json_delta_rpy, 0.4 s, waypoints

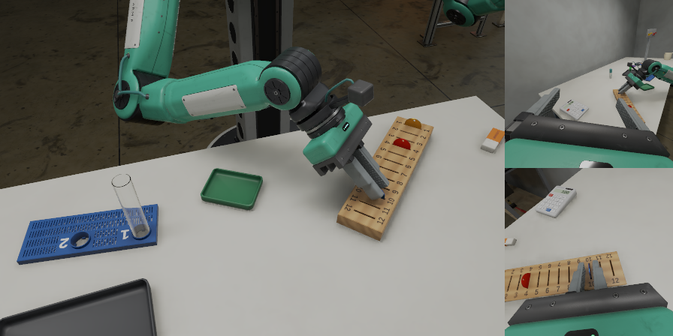R 672 -116 43, 58 44 -69, 60 -80 0, 15. L 608 261 241, 62 -78 -10, -77 -58 -27, 110. Camera 998 -418 485, -68 22 -69, 35 94 -4

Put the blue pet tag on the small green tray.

{"right": {"position": {"x": 0.2, "y": 0.3, "z": -1.0}, "grip": 0.00}, "left": {"position": {"x": 0.2, "y": 0.2, "z": 0.0}, "rotation": {"roll": 0.0, "pitch": -0.1, "yaw": 0.0}}}
